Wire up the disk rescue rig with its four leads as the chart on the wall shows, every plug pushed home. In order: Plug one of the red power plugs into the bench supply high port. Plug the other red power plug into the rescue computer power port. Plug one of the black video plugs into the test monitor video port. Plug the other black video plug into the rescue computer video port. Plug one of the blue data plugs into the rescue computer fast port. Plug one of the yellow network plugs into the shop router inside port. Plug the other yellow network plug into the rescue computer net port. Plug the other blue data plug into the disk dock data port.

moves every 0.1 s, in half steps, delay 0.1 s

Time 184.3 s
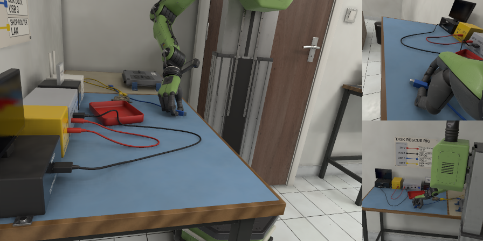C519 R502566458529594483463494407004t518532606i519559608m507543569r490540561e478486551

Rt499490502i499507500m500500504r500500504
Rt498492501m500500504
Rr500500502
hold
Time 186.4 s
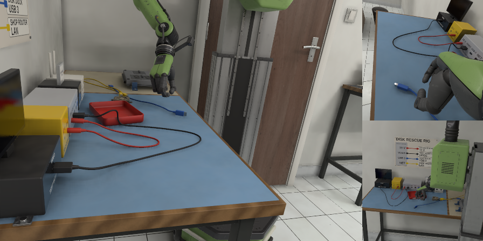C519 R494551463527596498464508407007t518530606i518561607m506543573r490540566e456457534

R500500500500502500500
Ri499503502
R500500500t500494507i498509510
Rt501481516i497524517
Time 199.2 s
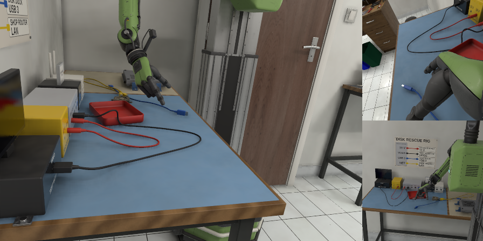C519 R491550464570571511490525404068t515489623i515600625m506543574r490540566e454451524

Rt500512494
Rt500512486i500492488
Rt500511484i500488482
Rt501512488i501489484
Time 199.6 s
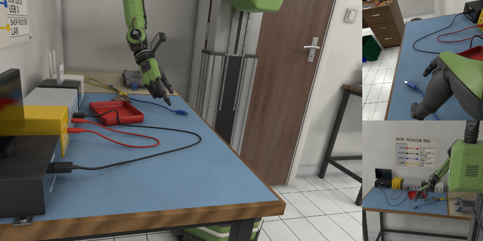C519 R494551465562578512495519402042t516509618i515588623m506543574r490540566e454451524

Rt501512494i501491492
Rt501510498i501490498
Rt501511500i502488500
Rt500507500i501490500
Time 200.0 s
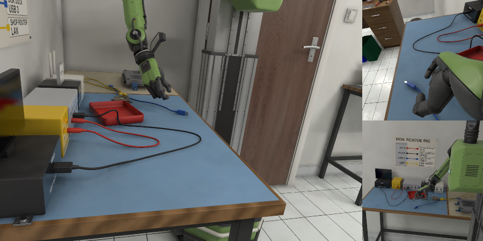C519 R494551465562578512495519402020t517523606i517573608m506543574r490540566e454451524

Rt500504500i500495500
Ri500499500
Rt500495499i501497499r500500499
R506502497498502502500t501500500i500499500r500500499
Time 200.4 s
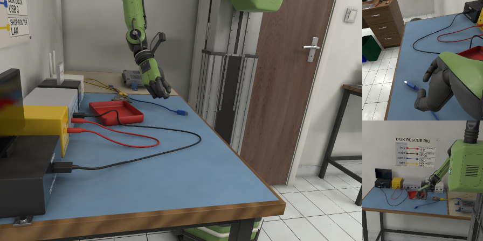C519 R494551465562578512495519402008t517530606i518564608m506543574r490540566e454451524

R514510489491508508500t500499500i500498500
R521514484488514510500t500503499i500497499m500500498r500500499
R525514483488516512500t500501500i500499500m500500501r500500501
R524514486488516514500t500502499i500498499m500501500r500500501
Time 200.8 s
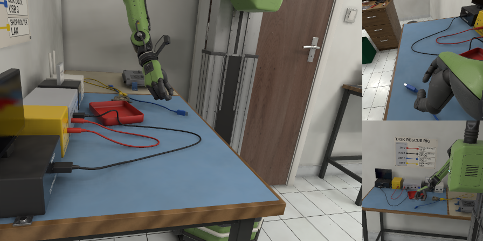C519 R497553463559581505489514402008t517529606i518562608m506543573r490540565e454455528

R524514486490516514500t500501501i500502501m500500501
R522514486492518512500
R521514484492518512500m500500501
R520516486494516511500
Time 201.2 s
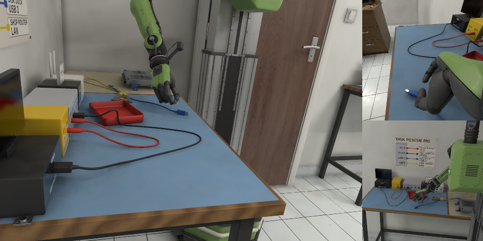C519 R501556459551586492476505403007t517531606i518562608m506543574r490540566e458465535

R511518492495510507500
R504520497496504503500
R500522500496502501500
R502516502
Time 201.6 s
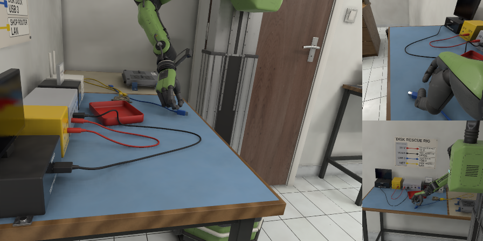C519 R503560457545588485468500405007t517531607i518563608m506544574r490540566e464476542

R503508508500500500500
R504504513502500500500
R505504517504500499500
R503508518
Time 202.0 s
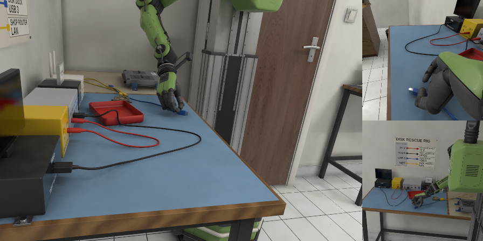C519 R504562458545588484468499405006t518533606i518563608m506544574r490540566e465477543

R503514518
R503518518t499497503
R504518520502500500500t498496503
R505512515
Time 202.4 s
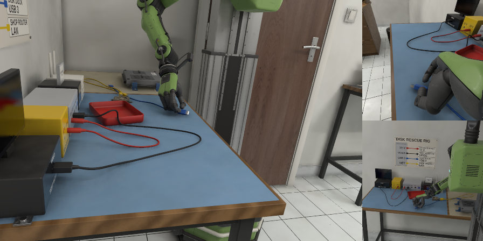C519 R505564462545588485468501405006t518532605i518563608m506544574r490540566e466478546

Rt500500499
hold
hold
Rt500501500
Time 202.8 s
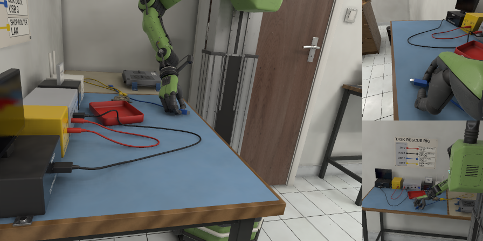C519 R506565464546588486468502405008t517530606i518563608m506544574r490540566e467479547

hold
hold
R498500502
hold
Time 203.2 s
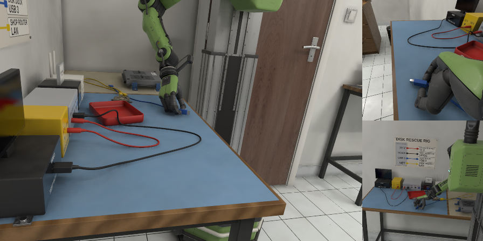C519 R506565464546588486468502405007t517531606i518563608m506544574r490540566e467479547

R500500500500500500500
R500500500
hold
hold
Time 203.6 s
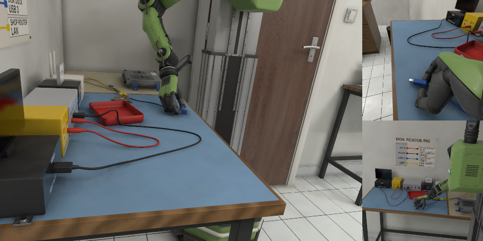C519 R505565464546588486468502405007t517531606i518563608m506544574r490540566e466479547

Rt500504500i500495500
hold
Rt500504500i500494500
Ri501494500
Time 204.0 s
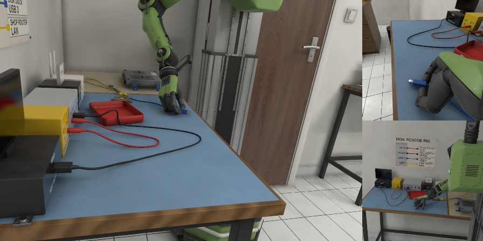C519 R505565464546588486468502405002t517534606i518559608m506544574r490540566e466479547

Ri501494500
Rt500498500i500499499
Rt500500498i500498497m500500499r500500499
Rt501504497i501496496m500500497r500500497
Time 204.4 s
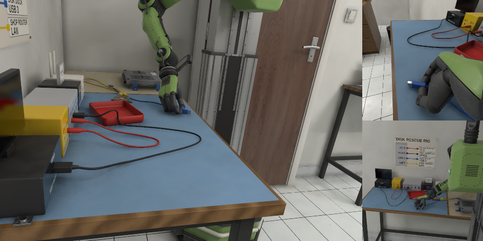C519 R505565464546588486468502405000t517534607i519556609m506544574r490540566e466479547

Rt501505497i501495497
Rt501505498i501495498m500500497r500500497
Rt500505499i501494498m500500497r500500497
Rt500505498m500500497
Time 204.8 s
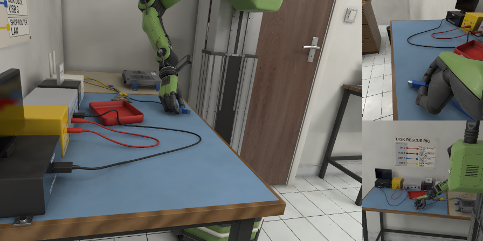C519 R505565464546588486468502405000t518535605i519555607m506544571r490540563e466479547

Rt500506498i501494497m500500497r500500497
Rt501504498i501496498m500500499r500500499
Rt500501499i500499499m500500501r500500501
Rt500499500i500501500m500500502
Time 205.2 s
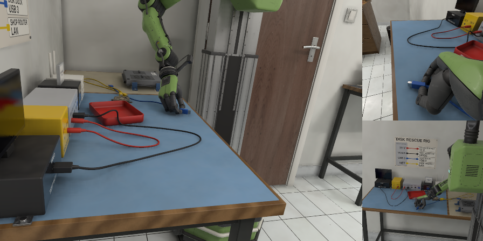C519 R505565464546588486468502405000t518535606i519555608m506544568r490540560e466479547

Rt500497501i500503500
Rt500496501i500504500
Rt500494500i499507499m500500501r500500501
Rt500493501i499509500m500500502r500500503
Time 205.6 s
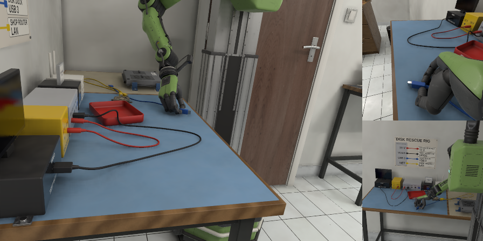C519 R505565464546588486468502405005t518532606i519559608m506544570r490540561e466479547

Rt500496500i499507500m500500503r500500503
Ri499504500m500500503r500500503
hold
hold
